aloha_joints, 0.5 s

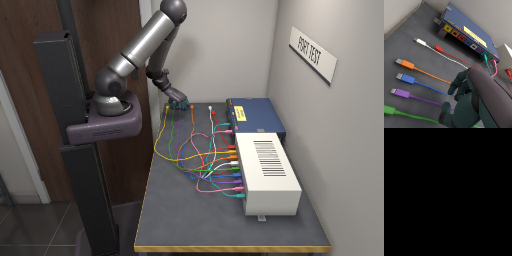R joints -14 50 44 126 86 -66 -23, 358 211 41, 0 1 -100, 87 -48 0, 7, tips 18 31 107, 18 63 108, 7 43 74, -10 41 66, -22 39 60. Torso joints 696. Base. Camera 104 -1018 710, 21 82 -52, 97 -26 -1
[-0.245, 0.870, 0.764, 2.191, 1.492, -1.159, -0.404, 0.07, 0.018, 0.031, 0.107, 0.018, 0.063, 0.108, 0.007, 0.043, 0.074, -0.010, 0.041, 0.066, -0.022, 0.039, 0.060, 0.696, 0.000, 0.000, 0.000]

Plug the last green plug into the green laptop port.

[-0.343, 0.916, 0.764, 2.183, 1.380, -1.147, -0.450, 0.07, 0.018, 0.031, 0.107, 0.018, 0.063, 0.108, 0.007, 0.043, 0.074, -0.010, 0.041, 0.066, -0.021, 0.039, 0.059, 0.696, 0.000, 0.000, 0.000]
